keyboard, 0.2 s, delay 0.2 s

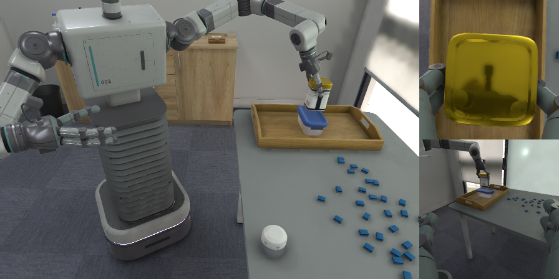R -248 316 539, 85 7 53, 53 -2 -85, 126, tips 0 -75 146, 12 74 147, -12 74 147. L 440 441 1022, 43 90 -2, -5 0 -100, 68, tips 0 44 145, 12 -40 147, -12 -40 147. Camera 1383, 0 56 83, 100 -1 0

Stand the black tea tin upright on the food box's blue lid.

L> f1 x14
